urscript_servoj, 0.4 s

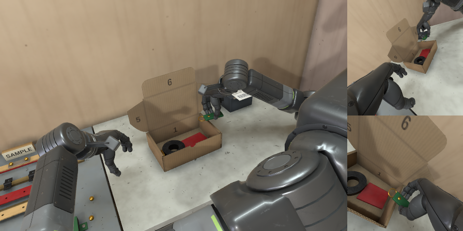R joints 40 19 -42 113 10 -107 56, 478 -116 116, 0 0 -100, 97 -24 0, 24, tips 15 26 124, 23 67 125, 6 64 125, -10 43 56, -22 42 51. L joints 52 65 -49 100 102 -59 -26, 467 261 159, -3 -20 -98, -63 77 -14, 67, tips 15 -6 124, 24 -88 126, 6 -88 125, -10 -40 66, -21 -39 60. Torso joints 312. Base. Camera -44 433 658, 66 -48 -58, -63 -77 -10
servoj([0.6976, 0.3390, -0.7308, 1.9714, 0.1769, -1.8653, 0.9778]) # right
rq_move(191) # right
set_thumb([0.015, 0.026, 0.124]) # right
set_index([0.023, 0.067, 0.125]) # right
set_middle([0.006, 0.064, 0.125]) # right
set_ring([-0.010, 0.043, 0.056]) # right
set_little([-0.022, 0.042, 0.051]) # right
servoj([0.9108, 1.1326, -0.8583, 1.7399, 1.7757, -1.0247, -0.4618]) # left
rq_move(77) # left
set_thumb([0.015, -0.006, 0.124]) # left
set_index([0.024, -0.088, 0.126]) # left
set_middle([0.006, -0.088, 0.125]) # left
set_ring([-0.010, -0.040, 0.066]) # left
set_little([-0.021, -0.039, 0.060]) # left
set_torso([0.312])
set_base([0.000, 0.000, 0.0000])

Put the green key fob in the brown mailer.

servoj([0.7749, 0.2213, -0.8399, 1.8633, 0.1778, -1.8282, 0.9915]) # right
rq_move(230) # right
set_thumb([0.016, 0.041, 0.120]) # right
set_index([0.023, 0.061, 0.123]) # right
set_middle([0.006, 0.057, 0.123]) # right
set_little([-0.021, 0.042, 0.051]) # right
servoj([0.9114, 1.1318, -0.8591, 1.7422, 1.7733, -1.0241, -0.4584]) # left
set_thumb([0.015, -0.007, 0.124]) # left
set_middle([0.006, -0.089, 0.125]) # left
set_ring([-0.010, -0.041, 0.066]) # left
set_base([0.000, 0.000, -0.0001])
